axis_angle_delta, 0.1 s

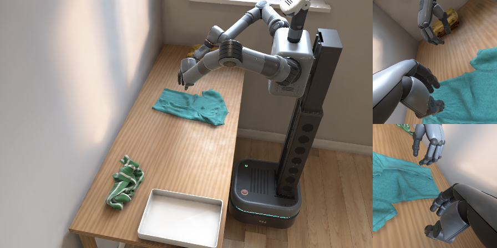R 515 -183 132, 0 0 -100, 80 60 0, 31, tips 17 24 124, 26 71 125, 6 71 125, -15 71 121. L 567 17 136, 9 0 -100, -30 95 -3, 26, tips 17 -26 124, 25 -68 124, 6 -68 125, -15 -69 121. Base. Camera 292 1527 1208, 13 -74 -66, -98 -18 1

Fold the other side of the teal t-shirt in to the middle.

right position: -2.4 0.3 -0.5; rotation: -0.01 0.07 1.00 7.5; gripper: 3.1; thumb: 0.0 -0.1 0.0; index: 0.0 0.0 0.0; middle: 0.0 -0.1 0.0; ring: 0.0 0.0 0.0
left position: 1.4 -0.8 -0.6; rotation: 0.02 -1.00 0.00 3.0; gripper: 2.6; thumb: 0.0 0.1 0.0; index: 0.0 0.1 0.0; middle: 0.0 0.1 0.0; ring: 0.0 0.0 0.0
base: 0.0 0.0 0.0
